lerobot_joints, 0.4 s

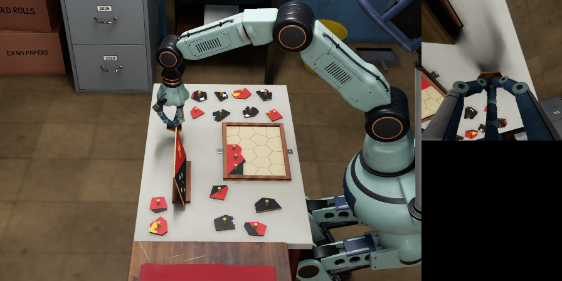R joints 11 29 74 3 63 45, 587 -108 65, 0 0 -100, 54 -84 0, 4, tips 0 -10 146, 8 4 146, -10 6 146. Torso joints 22. Base. Camera 486 1253 1178, -1 -75 -66, -100 0 1
{"j1.pos": 11.0, "j2.pos": 29.2, "j3.pos": 73.8, "j4.pos": 2.8, "j5.pos": 62.9, "j6.pos": 45.2, "grip.pos": 3, "thumb_x.pos": 0.0, "thumb_y.pos": -9.9, "thumb_z.pos": 146.0, "index_x.pos": 7.6, "index_y.pos": 4.4, "index_z.pos": 146.4, "middle_x.pos": -9.7, "middle_y.pos": 5.5, "middle_z.pos": 146.0, "t1.pos": 21.7, "forward.pos": 0.0, "left.pos": 0.0, "turn_left.pos": 0.0}

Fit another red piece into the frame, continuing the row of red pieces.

{"j1.pos": 12.0, "j2.pos": 18.8, "j3.pos": 92.5, "j4.pos": 3.5, "j5.pos": 55.0, "j6.pos": 6.4, "grip.pos": 0, "thumb_x.pos": 0.0, "thumb_y.pos": 2.2, "thumb_z.pos": 139.8, "index_x.pos": -7.8, "index_y.pos": -4.2, "index_z.pos": 136.1, "middle_x.pos": 5.7, "middle_y.pos": -3.2, "middle_z.pos": 136.7, "t1.pos": 21.7, "forward.pos": -0.2, "left.pos": 0.2, "turn_left.pos": 0.0}
